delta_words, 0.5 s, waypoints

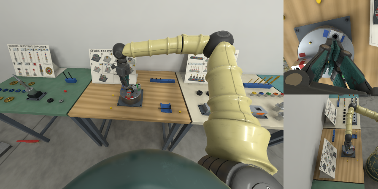R -122 438 555, 0 100 1, 53 -1 85, 3. Base. Head -15 45. Camera 1426, 0 71 71, 100 0 0

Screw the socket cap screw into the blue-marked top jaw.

R up 1 cw 60 close 3 B500500500 E501500
